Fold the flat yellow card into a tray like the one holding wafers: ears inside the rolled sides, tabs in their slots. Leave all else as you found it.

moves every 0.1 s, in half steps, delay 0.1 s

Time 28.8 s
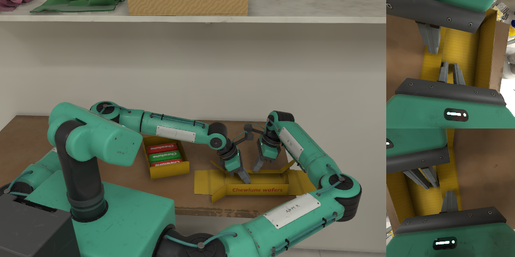C531 R553711524469595504502497600000e589661430 L545711512552586499497501400013e426651517

hold
hold
hold
hold
hold
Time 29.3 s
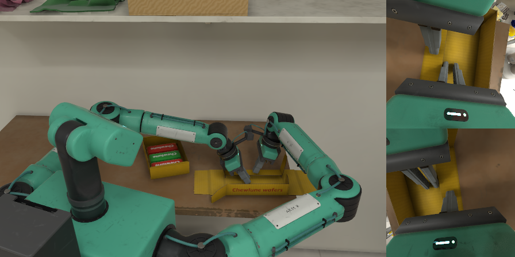C531 R553712523469595503502497600000e589661430 L545711512552586499497501400013e426651517

hold
hold
hold
hold
hold
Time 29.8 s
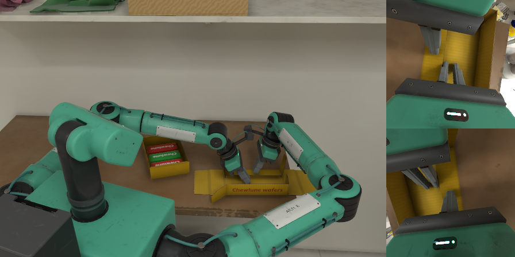C531 R553712523469595503502497600000e589661430 L545711512552586499497501400013e426651517

hold
hold
hold
hold
R505496519497514497500e492486512
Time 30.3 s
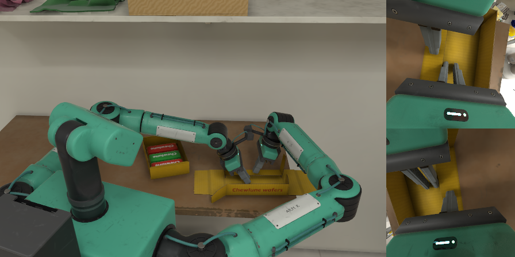C531 R553712523469595503502497600000e589661430 L545711512552586499497501400013e426651517

R516464538495526494500
R542454564495532494500
R567466569496532495500
R591496557496534495500
R603518537495534494500
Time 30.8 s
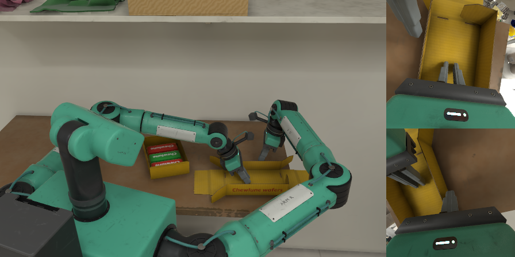C531 R564705536473596506526501597000e582656440 L545711512551586499497500400013e425651517

R604524510495534494500
R594520485495534494500
R568512447495534494500
R532508419495532494500
R482504416496532493500e551486414
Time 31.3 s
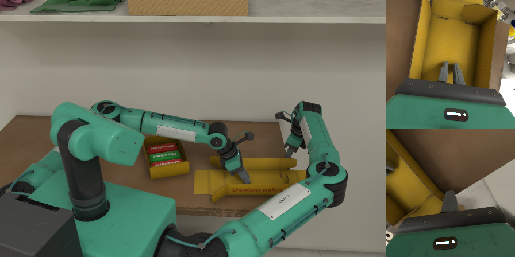C531 R586709532480598508554504584000e588657431 L545711512551586499497500400013e425650517

R441502435495532494500
R420500470493532495500
R423500504493532495500
R443500529493532495500
R465494536493534495500
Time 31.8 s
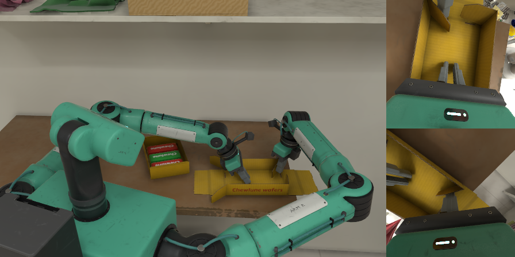C531 R571709523488599509576503565000e590653426 L545711512551586499497500400013e425651517

R486456524493534495500
R504422505495532497500
R544428481496532495500
R583468462495532494500e514482467
R605504457493532495500e519498461
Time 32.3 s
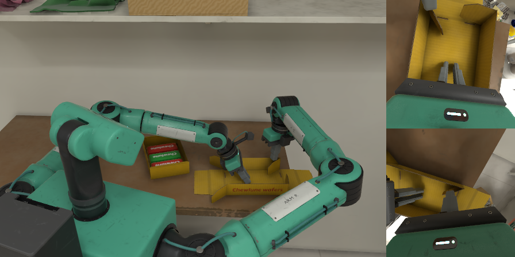C531 R574697524495600506592502539000e589647426 L545711512551586499497500400013e425651517

R605522460493532495500e518508465
R602536463495532494500e515514474
R600544467495534494500
R585550474495534494500
R568558482495530494500
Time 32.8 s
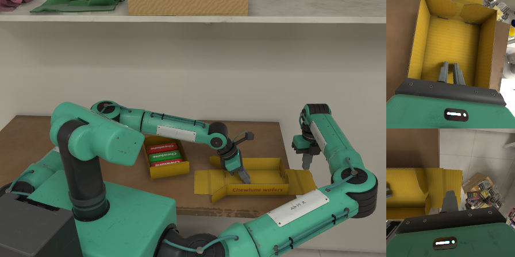C531 R601705514500600502600499510000e593650420 L545711512551586499497500400013e425650517

R542556491497518497500
R517548496
R503526500
hold
R498500501
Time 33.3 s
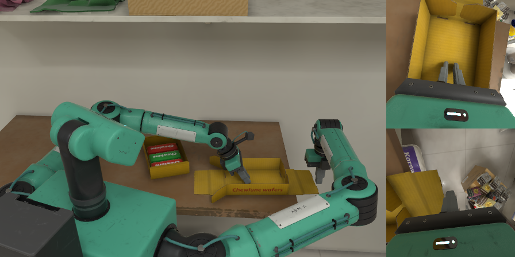C531 R609716512502600500600498499000e594654420 L545711512551586499497500400013e425650517

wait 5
R498500501
hold
hold
hold
R494500499
R489500499
R487500500
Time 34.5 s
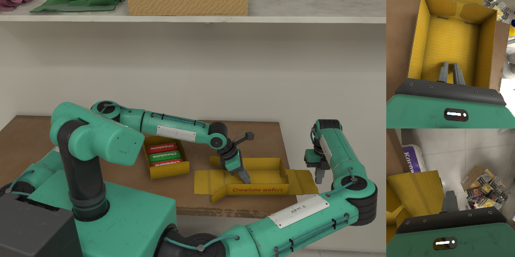C531 R608716512502600500600498499000e594654420 L545711512551586499497500400013e425650517

R490500500
R490500500
R488498502
R488492502500500503500
R488486502499498508500
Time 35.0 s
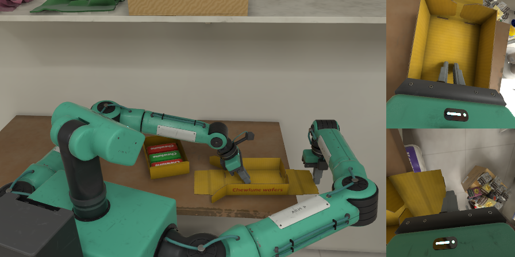C531 R607716512503600500600497498000e594654419 L545711512551586499497500400013e425650517

R487480500498498520500
R483476501499498530500
R480470501501500536500
R473470502501500536500
R464478501500498528500
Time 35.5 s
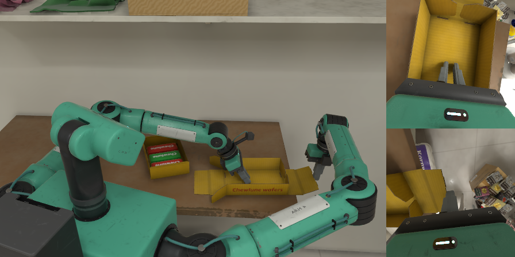C531 R605710512482598500598518498000e593655421 L545711512551586499497500400013e425650517

R457490502499498521500
R457500502499500514500
R462502501500500510500
R469494500501500507500
R476484499501500507500
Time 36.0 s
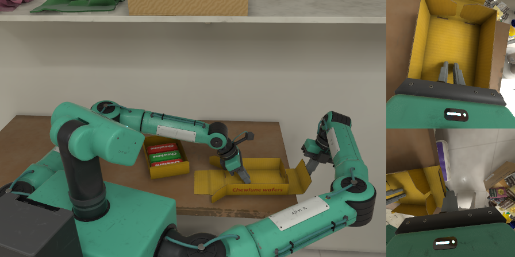C531 R595708513468595501595532499000e594657421 L545711512551586499497500400013e425650517

R479476499499500508500
R476476499499498508512
R473478499500498510500
R476482499500500510539
R480488498499500511500e498498507
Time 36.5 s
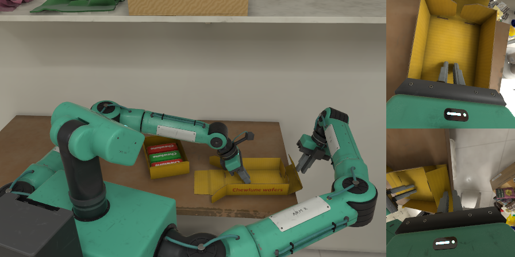C531 R589702513460592501592540499032e594656420 L545711512551586499497500400013e425650517

R484494500498500510500e496500508
R490498500499500506500e497500503
hold
hold
hold
